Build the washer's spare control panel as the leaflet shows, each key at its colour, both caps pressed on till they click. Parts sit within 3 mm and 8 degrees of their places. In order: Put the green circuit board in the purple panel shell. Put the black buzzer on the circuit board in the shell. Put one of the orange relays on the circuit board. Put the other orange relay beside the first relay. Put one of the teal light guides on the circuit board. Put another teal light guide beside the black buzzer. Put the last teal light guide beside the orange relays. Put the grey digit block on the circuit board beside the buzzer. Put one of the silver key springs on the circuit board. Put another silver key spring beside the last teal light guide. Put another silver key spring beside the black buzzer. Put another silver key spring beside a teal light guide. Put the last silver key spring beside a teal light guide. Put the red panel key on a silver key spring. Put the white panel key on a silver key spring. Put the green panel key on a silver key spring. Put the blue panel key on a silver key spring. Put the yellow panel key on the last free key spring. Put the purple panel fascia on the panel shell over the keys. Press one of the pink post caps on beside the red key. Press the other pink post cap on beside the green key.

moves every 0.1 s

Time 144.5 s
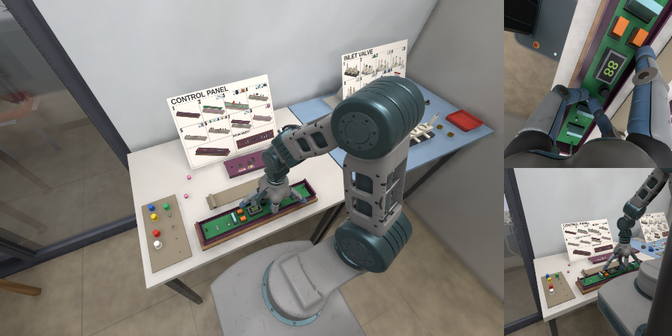C553 R520677345500600500493500600004t500488658i607500651m500512658r386500646e547553313 E477552

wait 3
R500500500t500504498i500500499
R500499500t500502499i500500499m500497498
Rt500499500i501500500m500501500
Rt500497500m500503500
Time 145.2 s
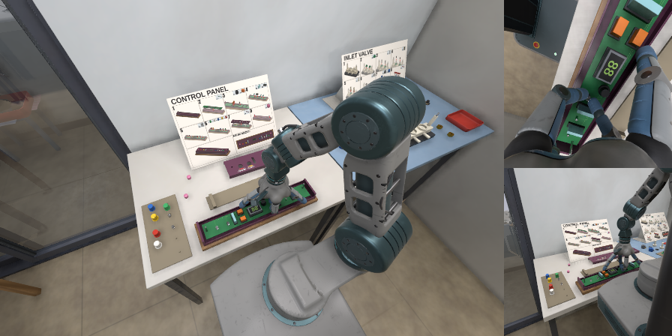C553 R520677345500600499493501600006t500488658i608500650m500513658r386500646e548553313 E477552

Rt500495500i500500501m500504500
Rt500495500i505500496m500505500r496500497
Rt500497500i506500495m500503500r494500495
R499498500r494500495
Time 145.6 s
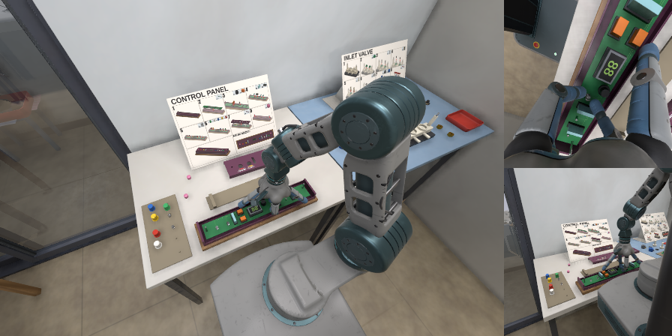C553 R520677345500600499493501600016t500482658i613500648m500518658r382500643e548553313 E477552

R496489500500498500500i510500492r494500495
R491480499500495500500i509500492r495500496
R475481499500488500500i508500493
R459488498500480500500i505500496
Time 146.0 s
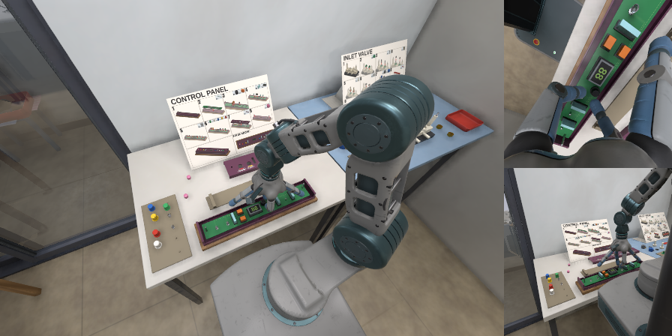C553 R513670345500600500481500598016t500482658i622500640m500518658r377500639e548552311 E477552

R449495498500475500500r499500499
R446499497500473500500
R445500497500473500500
R445500497500473500500
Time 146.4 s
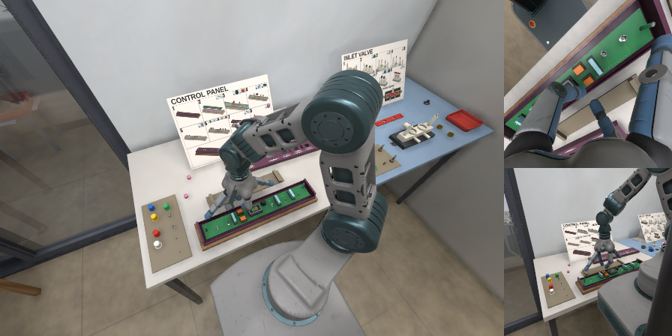C553 R490669343501600500445501583016t500482658i624500638m500518658r376500638e536553316 E477552

R445500497500473501500
R446501497500473501500
R446501498500473501500e464513509
R445500498500473500500e464514507
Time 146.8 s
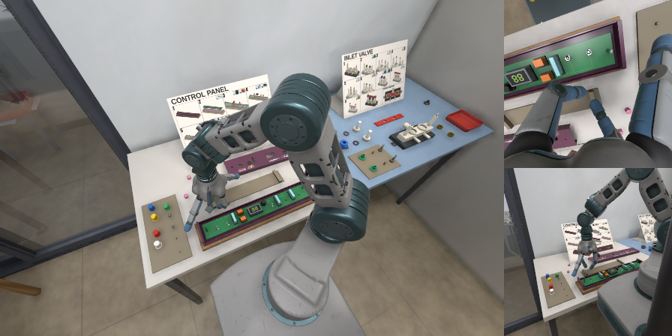C553 R470670342501600500419501559016t500482658i624500638m500518658r376500638e520558321 E477552

R446500497500473501500
R445501497500474501500
R445501497500474501500
R447500497501474501500
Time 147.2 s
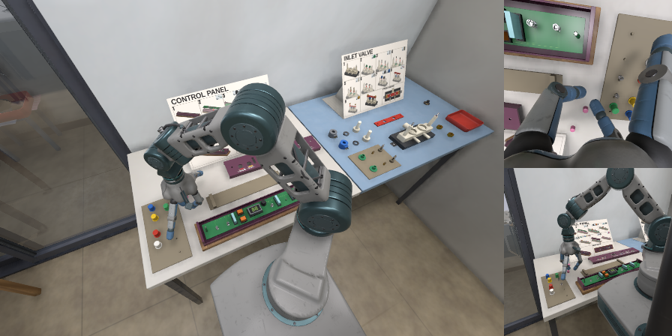C553 R444670341501600499402501518016t500482658i624500638m500518658r376500638e503564324 E477552

R452500497501476501500
R459501498501479500500
R470503499500485500500
R481506499500491501500
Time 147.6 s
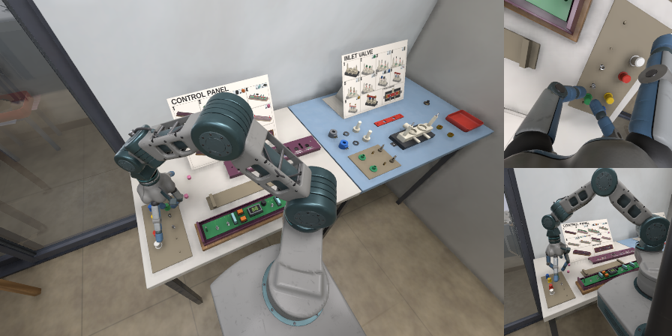C553 R428671340501600500400501491016t500482658i624500638m500518658r376500638e490569326 E477552

R491506500
R497504500
R500502500
R501501500500500500500
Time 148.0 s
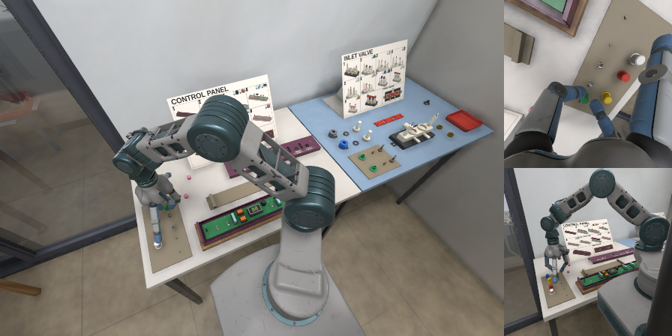C553 R427673340500600500401500489016t500482658i624500638m500518658r376500638e487571326 E477552

hold
hold
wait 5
R500507496
R500515493
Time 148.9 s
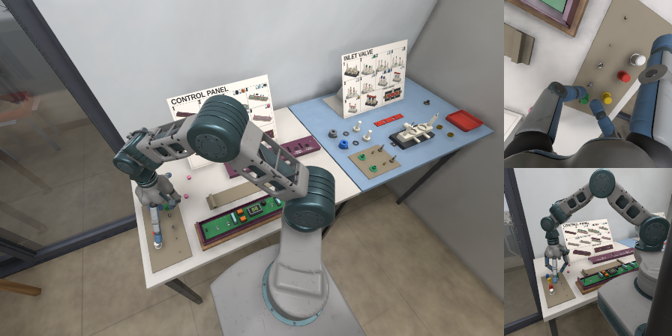C553 R427673340500600500401500489016t500482658i624500638m500518658r376500638e487571326 E477552

R500520493
R500521496
R501518499
R500513500e498509501
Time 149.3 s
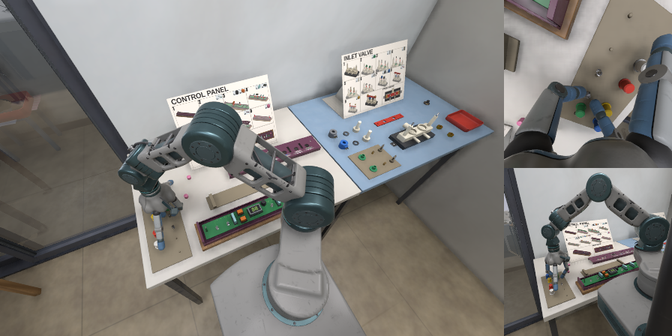C553 R427682337501600500401500489016t500482658i624500638m500518658r376500638e484574326 E477552

hold
hold
R500499500
hold
Rt500506500m500494500
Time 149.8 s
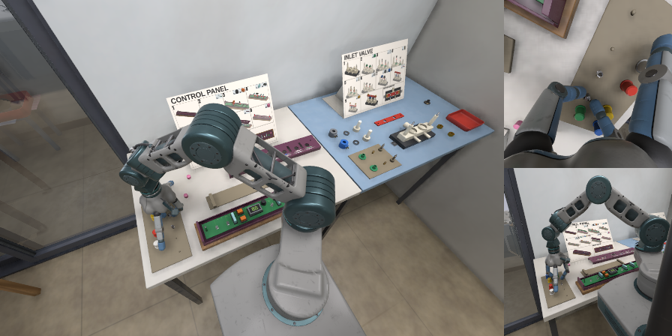C553 R427683337500600500401500489016t500482658i624500638m500518658r376500638e484575326 E477552

hold
Rt500506500m500494500
Rt500506500m500494500
Rt500503498m500495497
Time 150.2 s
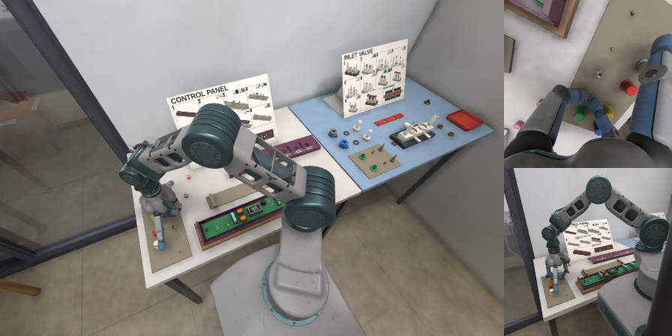C553 R427683337500600500401500489006t500488659i624500638m500513659r376500638e484575326 E477552

Rt500504497i497500503m500492495r503500503
R500501500i494500505r506500505
Ri493500506m500493496r507500506
Ri494500505m500494497r506500505
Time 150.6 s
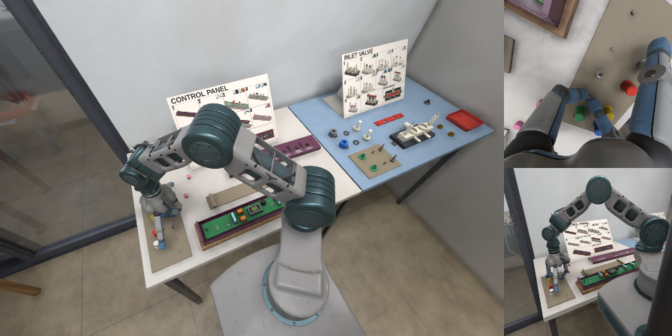C553 R427683337500600500401500489005t500488658i620500642m500512658r380500642e484575326 E477552

Ri493500505r506500505
hold
R501498500
R502487500i495500503r499500500
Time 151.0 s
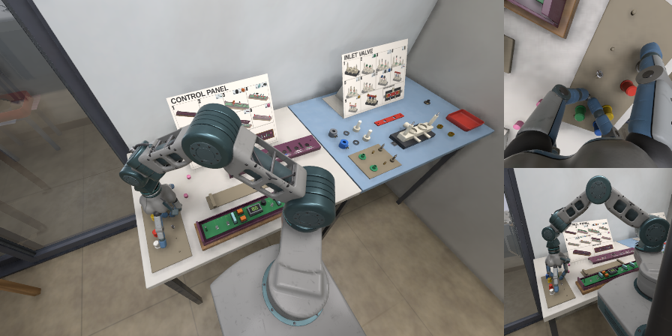C553 R427683337500600500401500489005t500488658i612500647m500512658r387500647e484575326 E477552

R505475501i495500503
R518468503500502500500
R533468505500505500500
R547479508500507500500
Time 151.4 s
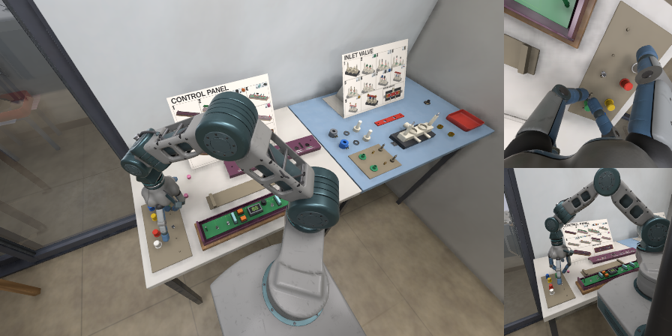C553 R432672338500600500400500491005t500488658i608500650m500512658r386500646e494567325 E477552

R554491509500508499500
R557498509500508499500
R557499509500508499500
R557499509499508500500
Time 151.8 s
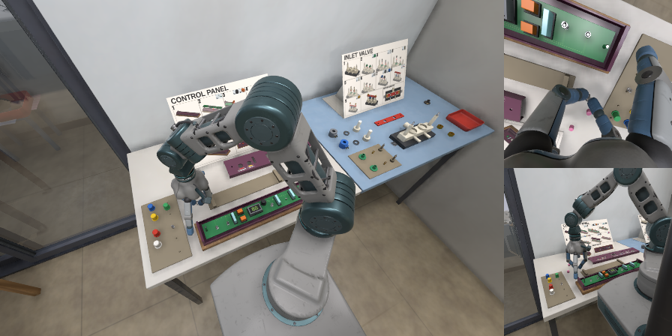C553 R458668342500600501400500504005t500488658i608500650m500512658r385500646e512559323 E477552

R557499509499508500500
R557499509500508499500
R557499509500508499500
R557499509500508499500e537494489
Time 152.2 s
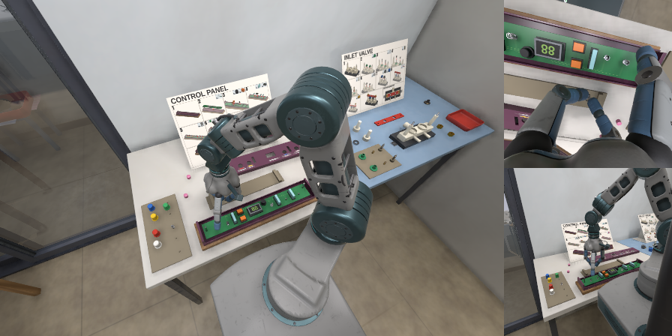C553 R482668346499600500401499516005t500488658i608500650m500512658r385500646e529554320 E477552

R557499510500509499500
R558499509500509499500
R556500509499508499500
R556500509499508500500
